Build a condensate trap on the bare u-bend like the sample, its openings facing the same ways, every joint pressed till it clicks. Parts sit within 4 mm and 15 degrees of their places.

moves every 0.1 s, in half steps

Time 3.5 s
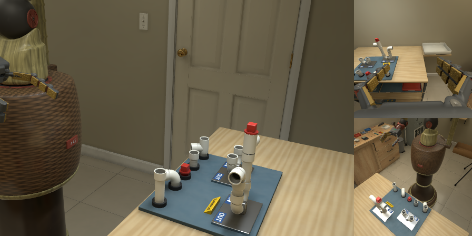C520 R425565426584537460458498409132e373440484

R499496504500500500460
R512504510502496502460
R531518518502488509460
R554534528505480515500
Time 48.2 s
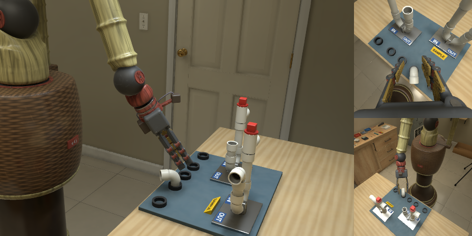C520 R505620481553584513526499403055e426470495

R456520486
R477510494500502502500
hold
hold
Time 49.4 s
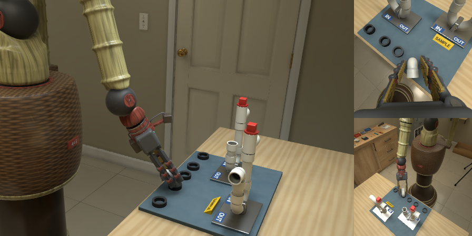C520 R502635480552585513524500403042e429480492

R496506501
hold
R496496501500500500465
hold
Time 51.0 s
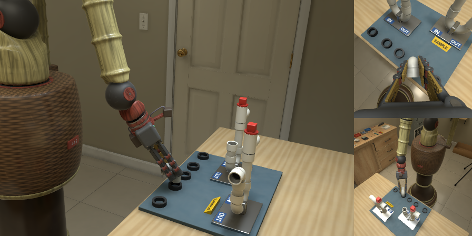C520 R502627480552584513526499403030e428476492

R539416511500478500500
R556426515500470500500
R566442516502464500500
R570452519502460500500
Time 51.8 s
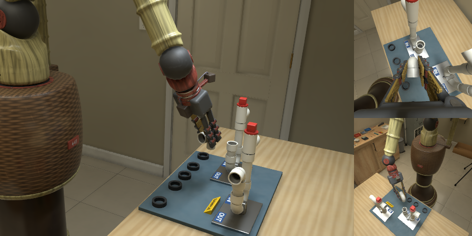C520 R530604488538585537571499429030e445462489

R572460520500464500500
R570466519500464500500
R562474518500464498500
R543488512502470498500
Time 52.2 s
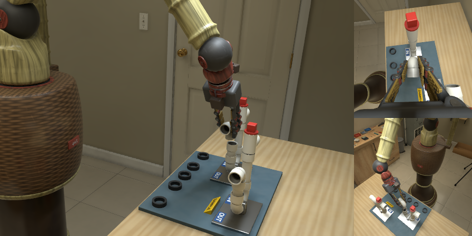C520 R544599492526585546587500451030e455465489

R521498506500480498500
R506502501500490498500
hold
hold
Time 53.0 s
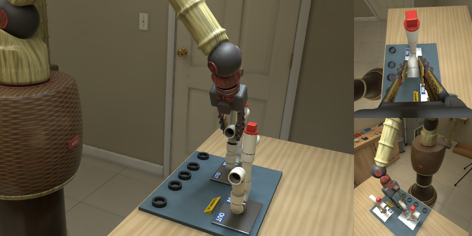C520 R546602493523585547590499457030e459470488

R498520500
R496524499
R496528501
R491532502498502500500
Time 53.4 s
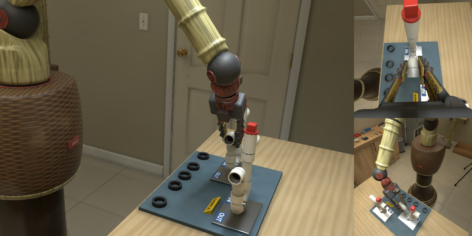C520 R546607493523585547590499457030e461473488

R489534504498500502500
R486546508495500503500
R484558509
R482560509
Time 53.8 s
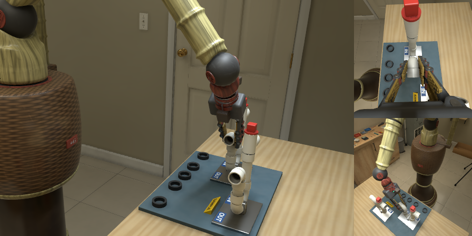C520 R546608493524585547590498457030e462475487

hold
hold
R486542508
R489526504499500504500
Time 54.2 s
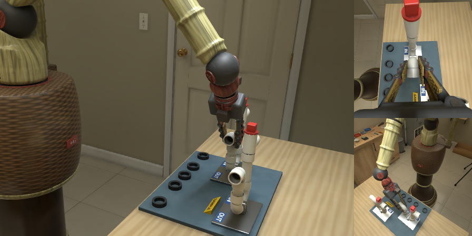C520 R546608493524586546590498457030e462475488

R493510503502500502500
R494498501
R496492499
R496490499
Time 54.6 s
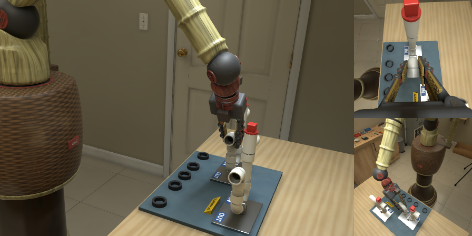C520 R546608493523586546590499457030e461474488

hold
hold
R496490499502500500516
hold
hold
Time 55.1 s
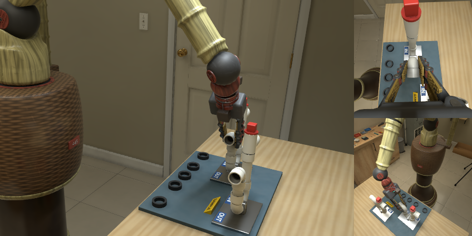C520 R546608493523586546590498457030e461473488

hold
hold
R494496497
R496500499502500500500
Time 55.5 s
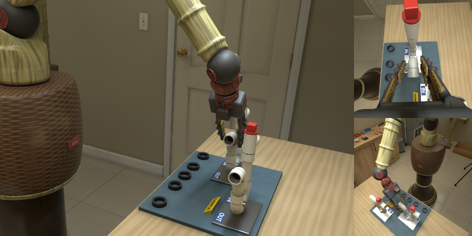C520 R546606493523586546590499457047e460473488

hold
R496486497
R492462490
R477442479
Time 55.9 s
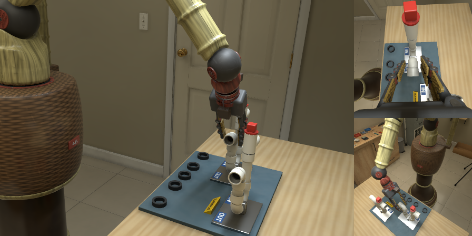C520 R546604492523585547590499457046e459471488

R455432469
R434440461
R419456456
R422472461
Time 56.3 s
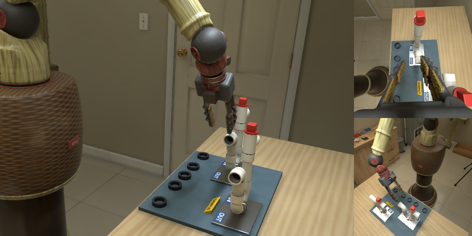C520 R536593485524585547590498456046e448460486

R440480471
R463488483
hold
hold
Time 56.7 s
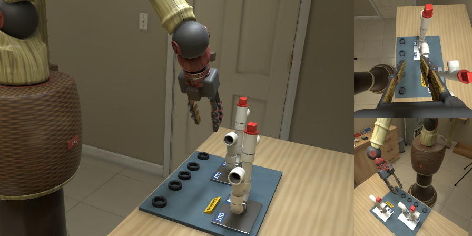C520 R525589479524585547590499457046e443456484

R498498502
hold
hold
hold
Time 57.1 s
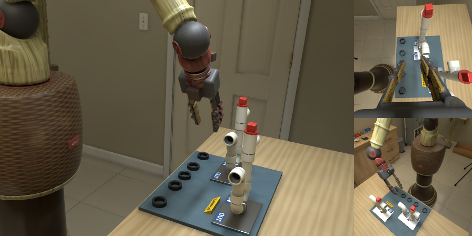C520 R525589480523585547590499457046e443456484

hold
R498498502
hold
hold
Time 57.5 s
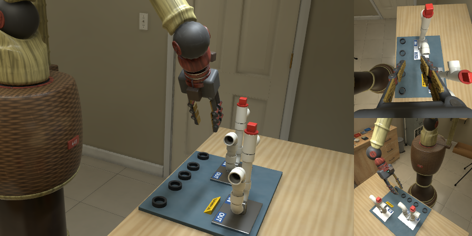C520 R525589480523585547590499457046e443456484

hold
hold
hold
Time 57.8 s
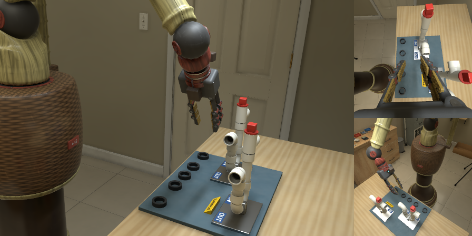C520 R525589480523585547590499457046e443456484

R498496502
done
